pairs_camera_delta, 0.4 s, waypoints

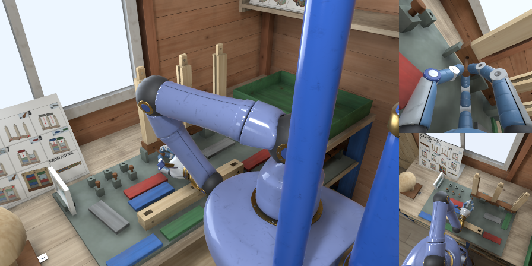R -125 76 1161, -63 -28 72, 61 -75 24, 9, tips 0 -11 146, 11 6 146, -11 7 146. Base. Camera 1519, -3 -85 -53

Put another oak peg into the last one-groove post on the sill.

position x=-6 y=-5 z=+4 rotation rx=+0.0 ry=+0.1 rz=+0.0 grip=-9 thumb thumb_x=+0 thumb_y=+12 thumb_z=-6 index index_x=-14 index_y=-9 index_z=-9 middle middle_x=+16 middle_y=-9 middle_z=-10 | base forward=+0 left=+0 turn_left=+0.0
